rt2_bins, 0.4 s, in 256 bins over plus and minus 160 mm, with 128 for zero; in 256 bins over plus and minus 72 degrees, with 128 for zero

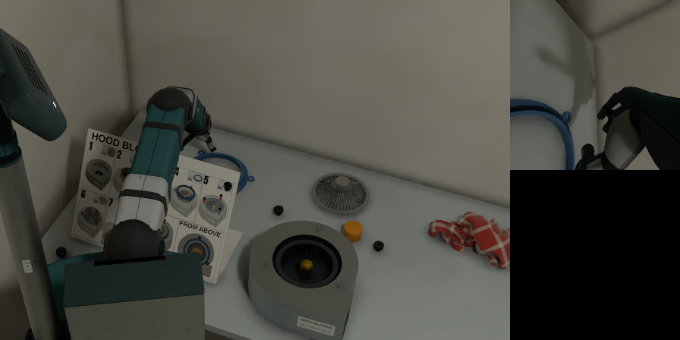R 757 -219 58, 11 -44 -89, 97 25 0, 30, tips 16 16 107, 16 78 107, 6 44 74. Base. Camera -961 -40 1569, 72 -13 -68, -15 -99 4

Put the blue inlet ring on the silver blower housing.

0 133 135 124 127 129 130 175 128 128 128 128 128 128 128 128 128 128 128 128
